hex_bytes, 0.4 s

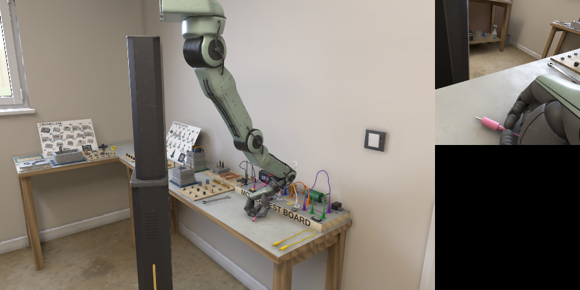R 179 683 1356, -14 91 -40, -94 0 33, 0, tips 23 45 128, 25 65 131, 8 52 90, -14 49 79. Base. Camera 671, 0 23 97, 100 0 0

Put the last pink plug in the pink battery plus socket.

8237FD7AD800800800FFF80182C7FF8097CA7E9800800800800800800800800800
